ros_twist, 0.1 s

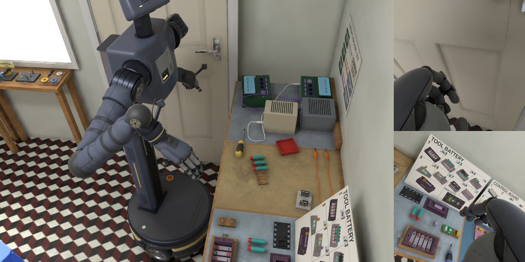R 380 -473 461, 0 0 -100, 100 0 0, 96, tips 15 -12 123, 21 106 124, 4 106 125, -13 107 122, -28 104 102. L 91 392 84, 28 31 -91, 74 -67 0, 11, tips 17 -28 106, 18 -66 108, 7 -43 74, -10 -40 66, -21 -39 60. Base. Camera 737 -1138 1311, -30 67 -68, 94 34 -7

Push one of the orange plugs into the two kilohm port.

right_twist: {linear: {x: 0.000, y: 0.000, z: 0.000}, angular: {x: 0.00, y: 0.00, z: 0.00}}
right_gripper: {position: 0.096}
right_thumb: {thumb_x: 0.000, thumb_y: 0.000, thumb_z: 0.000}
right_index: {index_x: 0.000, index_y: 0.000, index_z: 0.000}
right_middle: {middle_x: 0.000, middle_y: 0.000, middle_z: 0.000}
right_ring: {ring_x: 0.000, ring_y: 0.000, ring_z: 0.000}
right_little: {little_x: 0.000, little_y: 0.000, little_z: 0.000}
left_twist: {linear: {x: 0.000, y: 0.000, z: 0.000}, angular: {x: 0.00, y: 0.00, z: 0.00}}
left_gripper: {position: 0.012}
left_thumb: {thumb_x: 0.000, thumb_y: 0.000, thumb_z: 0.000}
left_index: {index_x: 0.000, index_y: 0.000, index_z: 0.000}
left_middle: {middle_x: 0.000, middle_y: 0.000, middle_z: 0.000}
left_ring: {ring_x: 0.000, ring_y: 0.000, ring_z: 0.000}
left_little: {little_x: 0.000, little_y: 0.000, little_z: 0.000}
cmd_vel: {linear: {x: 0.000, y: 0.000}, angular: {z: 0.64}}
